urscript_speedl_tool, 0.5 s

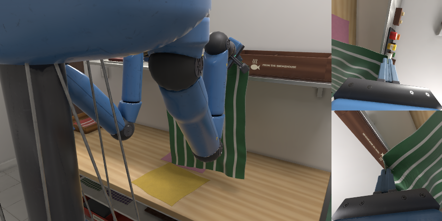R 265 127 1015, 50 32 80, -53 85 0, 2. L -3 128 1182, 51 32 80, 17 -95 27, 2. Base. Camera 724, -1 30 95, 100 2 0

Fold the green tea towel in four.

speedl(in_tool([0.000, 0.000, 0.000, 0.00, 0.00, 0.00]), a=5) # right
rq_move(253) # right
speedl(in_tool([0.000, 0.000, 0.000, 0.00, 0.00, 0.00]), a=5) # left
rq_move(255) # left
set_base([-0.090, 0.224, 0.000])
